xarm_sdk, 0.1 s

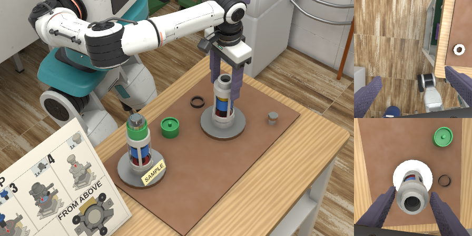R 488 -115 156, 0 0 -100, -90 44 0, 70. L 430 220 242, 0 0 -100, 0 -100 0, 128. Base. Camera 864 -1067 1191, -32 58 -75, 89 46 -2
right.set_servo_cartesian([487.7, -115.1, 156.3, -179.9, 0.1, -116.2])
right.set_gripper_position(466)
left.set_servo_cartesian([429.8, 219.9, 242.0, 180.0, -0.1, 0.1])
left.set_gripper_position(850)
base.move(0.0, 0.0, 0.0)

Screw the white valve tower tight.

right.set_servo_cartesian([488.2, -115.4, 156.0, -179.9, 0.1, -88.8])
left.set_servo_cartesian([429.8, 219.9, 241.9, 180.0, 0.0, 0.1])
base.move(-0.2, 0.0, 0.0)
